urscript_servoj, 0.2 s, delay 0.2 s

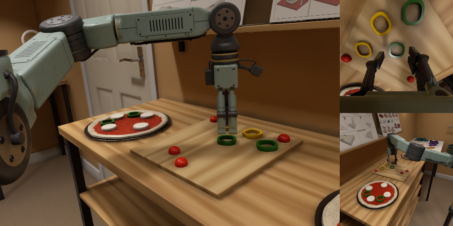R joints -70 108 87 98 72 90 2, 708 167 65, 0 0 -100, -52 -86 0, 61. Torso joints 618. Base. Camera 344 -388 300, 35 89 -29, 92 -38 -8
servoj([-1.2237, 1.8800, 1.5177, 1.7151, 1.2574, 1.5763, 0.0413])
rq_move(126)
set_torso([0.618])
set_base([0.000, 0.000, 0.0000])

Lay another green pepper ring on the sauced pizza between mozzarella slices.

servoj([-1.2262, 1.8473, 1.5559, 1.7371, 1.2958, 1.5386, 0.0334])
